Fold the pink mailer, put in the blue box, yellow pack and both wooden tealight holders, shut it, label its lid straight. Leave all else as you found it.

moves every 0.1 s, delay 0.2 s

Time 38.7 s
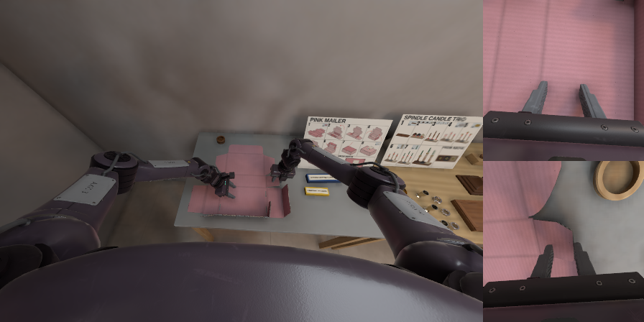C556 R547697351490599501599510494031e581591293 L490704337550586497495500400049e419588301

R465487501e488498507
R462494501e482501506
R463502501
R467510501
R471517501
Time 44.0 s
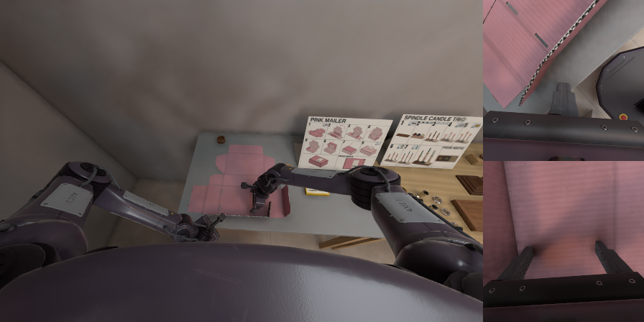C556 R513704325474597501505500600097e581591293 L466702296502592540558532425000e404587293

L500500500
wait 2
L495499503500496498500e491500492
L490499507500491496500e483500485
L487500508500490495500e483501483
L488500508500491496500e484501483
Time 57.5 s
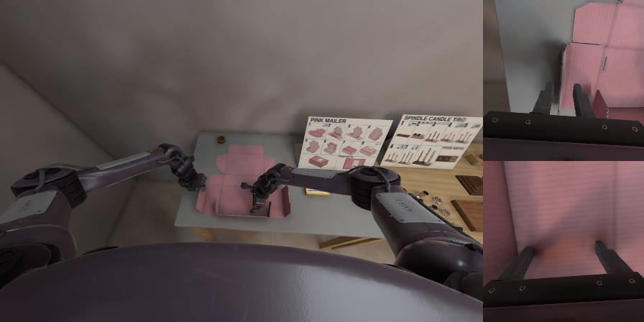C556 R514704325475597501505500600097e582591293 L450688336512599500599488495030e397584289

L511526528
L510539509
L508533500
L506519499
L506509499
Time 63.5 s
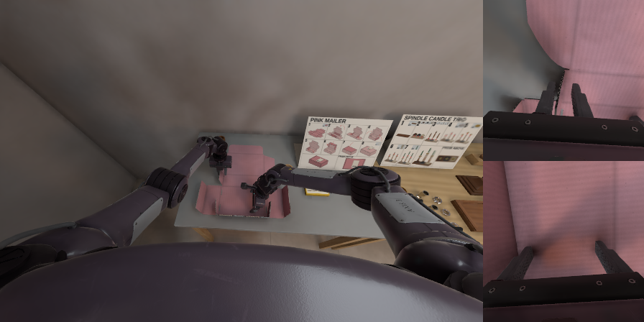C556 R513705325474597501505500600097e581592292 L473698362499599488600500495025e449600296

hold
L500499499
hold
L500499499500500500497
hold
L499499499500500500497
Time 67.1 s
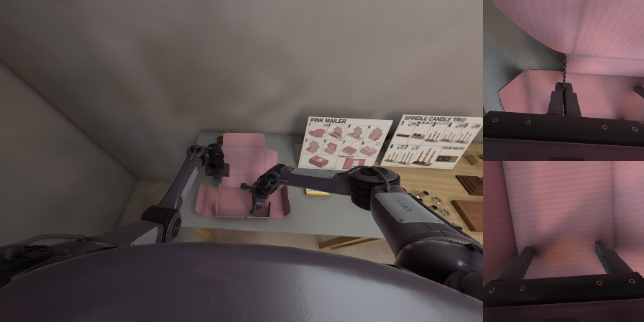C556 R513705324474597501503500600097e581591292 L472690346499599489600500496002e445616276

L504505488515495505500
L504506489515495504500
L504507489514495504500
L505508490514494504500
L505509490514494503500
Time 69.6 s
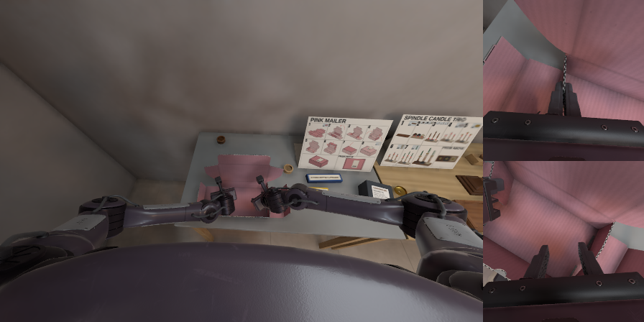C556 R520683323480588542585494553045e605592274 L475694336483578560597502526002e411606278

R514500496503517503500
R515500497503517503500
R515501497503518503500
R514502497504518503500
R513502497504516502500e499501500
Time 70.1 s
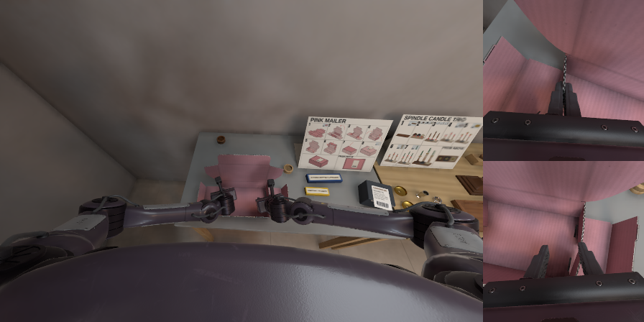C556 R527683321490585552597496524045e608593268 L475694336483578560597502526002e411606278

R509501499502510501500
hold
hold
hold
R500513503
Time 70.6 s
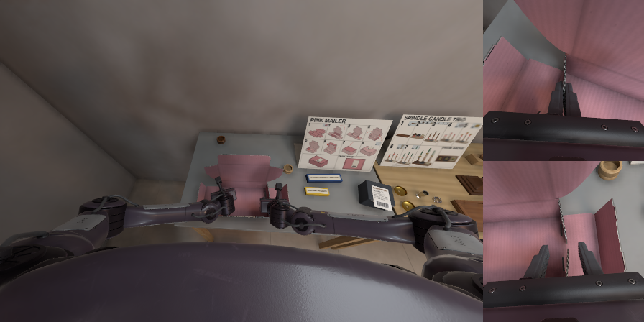C556 R533683321501582557600500498045e608594267 L475694336483578560597502526002e411606278

R500526505
R500530506
R500529506501501500500e486511506
R500522506e488508506
R499513508
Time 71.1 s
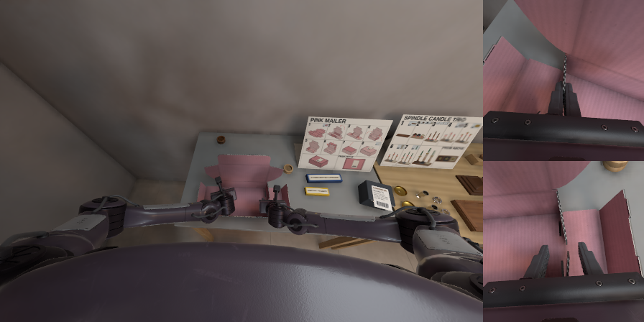C556 R533693323501582557600500498045e604598268 L475694336483578560596502526002e411606278

R499509509
R498507510
R498506511
R497506509
R498504504
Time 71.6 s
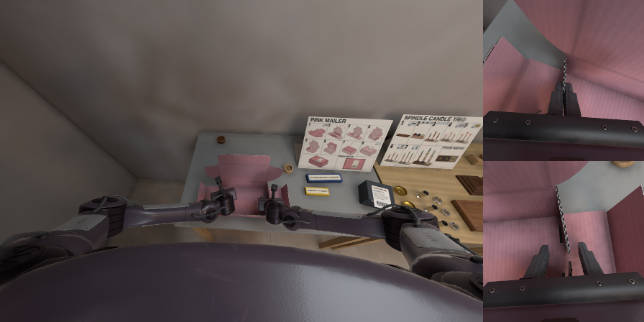C556 R533701329502582558600500497045e599601270 L475694336483578560597502526002e411606278

R500502500500500500500
hold
R501501499500500500460
R501501499500500500460
R501501499501500500460
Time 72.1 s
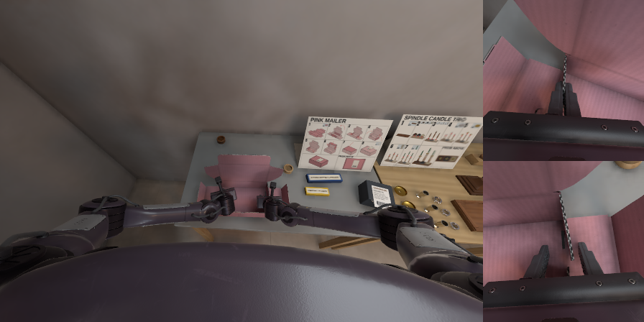C556 R532702331501582557600500497045e597602271 L475694336483578560597502526002e411606278

hold
hold
R500501498500500500469
hold
hold
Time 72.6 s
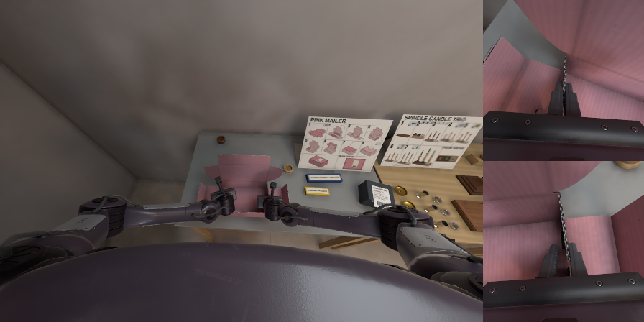C556 R532702331502582557600500497017e597602271 L475694336483578560597502526002e411606278

hold
hold
L500505498498501501513
hold
hold
hold
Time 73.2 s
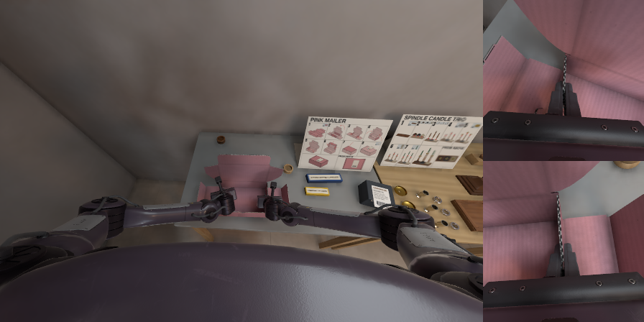C556 R532702331502582557600500497002e597602271 L475694336482579559596502527002e411606278

hold
L501501499500501500500
hold
hold
hold
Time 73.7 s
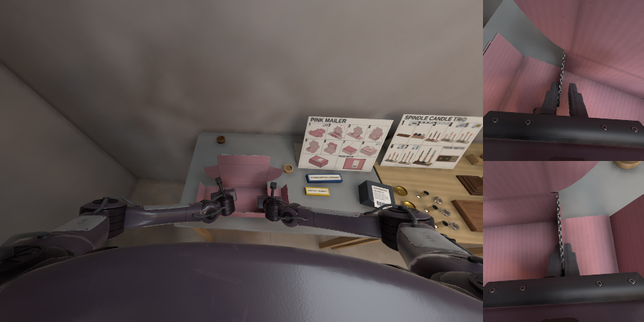C556 R532702330502582557600500497002e597602270 L475695335483579559597502525015e411607277

hold
L500492498
L500478496
L499470496500500500505e488491502
R500503499 L499472495
R500504499 L499480496499501499540
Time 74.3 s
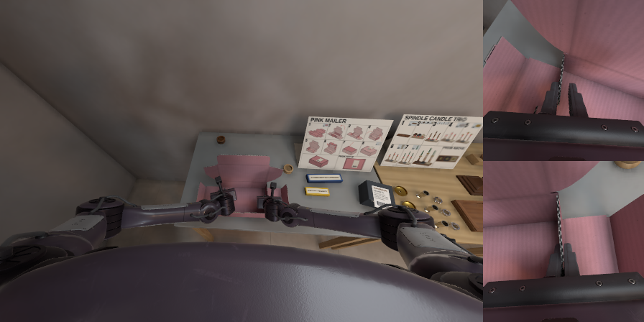C556 R532702330502582557600500497002e597602270 L475691334483579559597503525015e409605277

L495490498496503497540
L493496500494505496540
L491497500494505496540
L490497500494506495540
L488497500493507494540
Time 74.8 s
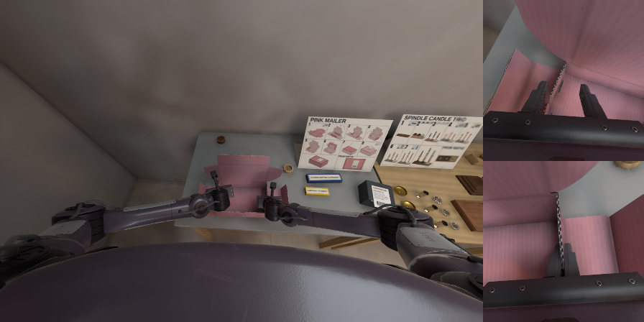C556 R532702331501582557600500497002e597602271 L473682333488583555598500521055e402604271

L486497501491508494540
L484498501490509493529
L482499501489510492500e496499492
L482498500489510492500
L482497500488510492500
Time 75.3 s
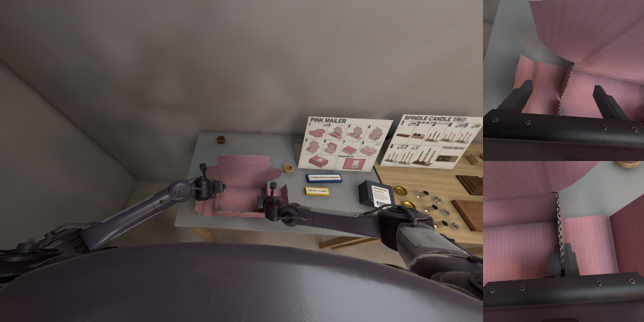C556 R532702331501582557600500497002e597602271 L468680334503590544599492509095e397606257

L482498500488510491500
L486498500491508493500
L494498500
L500499500499501500500
hold
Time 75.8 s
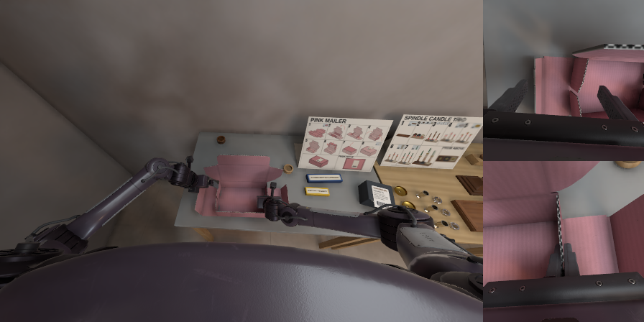C556 R532702330501582557600500497002e597602270 L457679333526594520597475492110e395603259

L501499499
Le497496505
Le492488511
Le490483515
Le490481515
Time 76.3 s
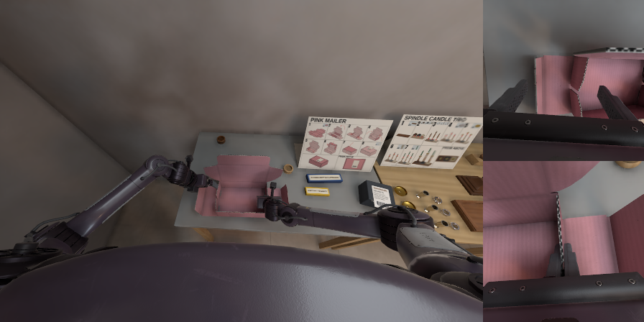C556 R532702330501582557600500497002e597602270 L457679334526595519596475492110e394602261

Le491482515
Le493482515
Le494482515
Le495483514
Le497484514
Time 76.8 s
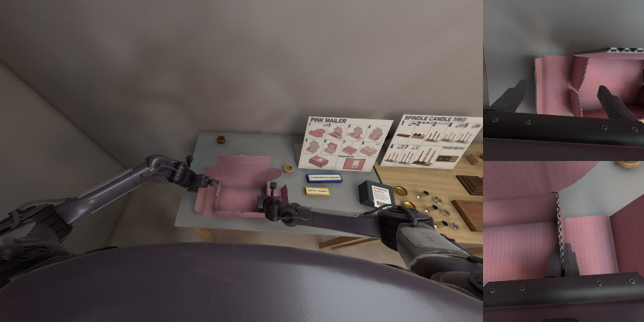C556 R532702330501582557600500497002e597602270 L457679333526595519597475492110e389592268

Le498484514
Le499485513
Le499485513
Le500486513
L500499500
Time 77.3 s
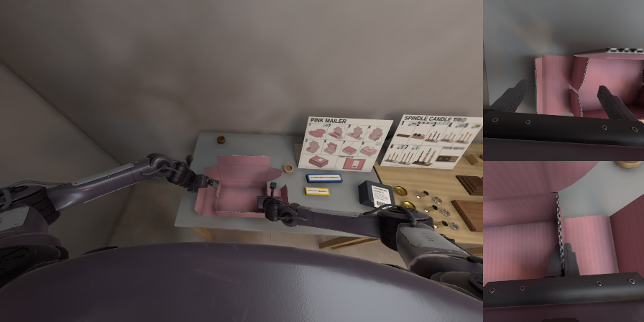C556 R532702330501582557600500497002e597602270 L457679333526595519597475492110e386582275

hold
hold
L505521499
L510543499500499502500
L512551498501498507500e529528515
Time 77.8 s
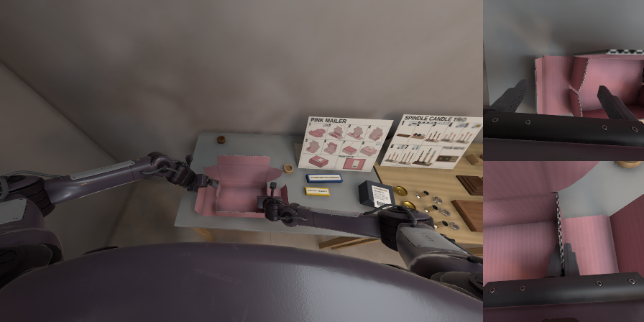C556 R532702330501582557600500497002e597602270 L457679333526595519596475492110e386578278

L510547500501498511500e533526516
L507532500501498509500e526519511
L505515498
L504505499
L505501499500500501500
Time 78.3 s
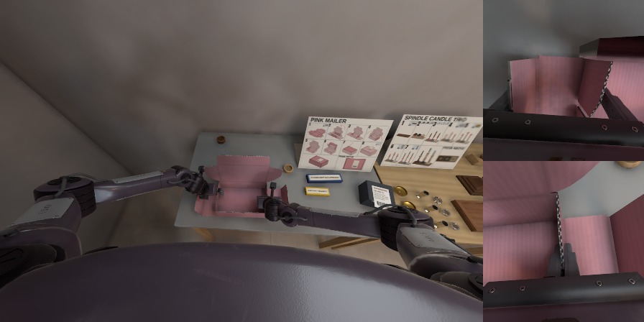C556 R532702330501582557600500497002e597602270 L461701334515597520599486494110e400591284

L507501499
L509499499
L508495499
L505491499
L506486498500501496500
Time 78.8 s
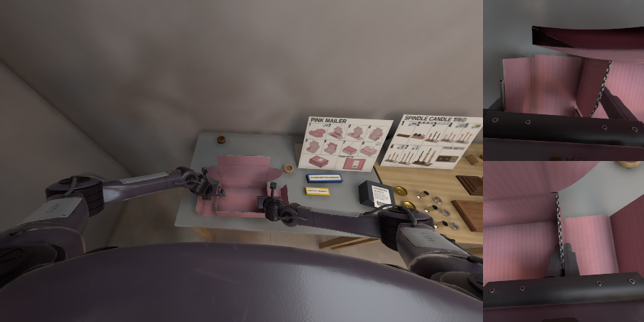C556 R532702330501582557600500497002e598602270 L463704334511597521599490495110e402593286

L506483498500501494500
L507481498501502492500
L509478498502503490500
R500503499501500498500 L512476497502503487500
L515475496503504484500
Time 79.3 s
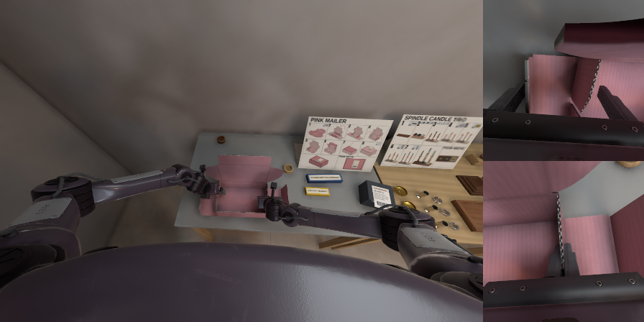C556 R532702330500582557600502497002e598602270 L464697333518596521598483494110e397590283

L518476495504505483500
L520478495504505482500e487491489
L518484495504505482500
L520490495504506481500
L522497496503507481500
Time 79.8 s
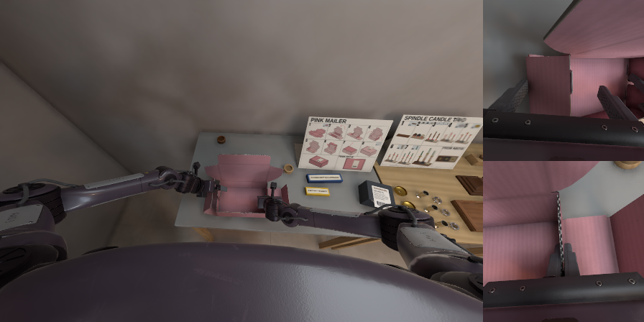C556 R533702331502582557600500497002e598602271 L469685333543587525590459486110e388584277

L523503496501507481464
L521506496499506485500
hold
hold
hold
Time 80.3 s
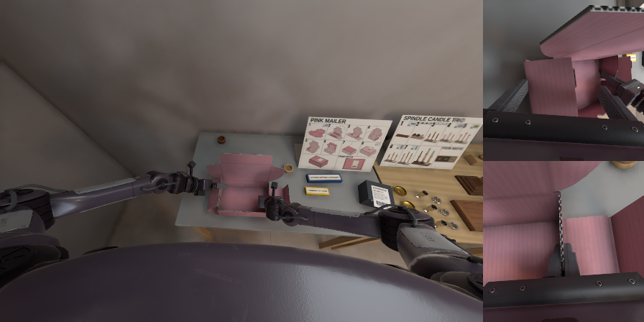C556 R534702332503582557600499496003e598602272 L472680335563573527577442475109e386584275

hold
L500498498501499499466
L498503499504498504500
L496507501508496509500
L498508500509495512500
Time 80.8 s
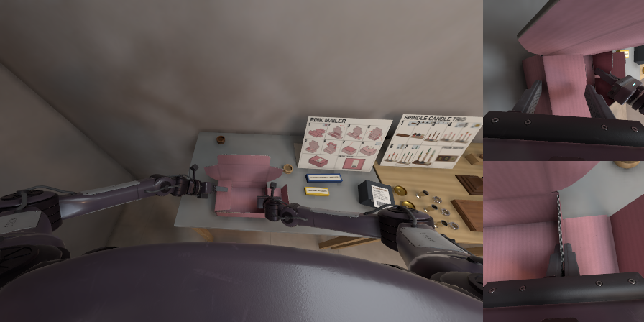C556 R532702330502582557600500497002e597602270 L476683332568569523573437475067e387586273

L498507500509494514500
L499506500509493514500
L500505500509492514500
L501506500508491515500e511512504
L501507500508491515500e514514506
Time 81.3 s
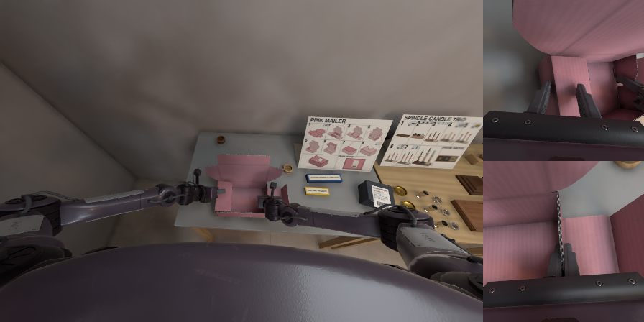C556 R532702331502582557600500497002e597602271 L474687332548577542588459475040e388589272

L501508501505491514500
L501510501502490514494
L501511501501490514500
L500512501500491513500
L498513500500494508500
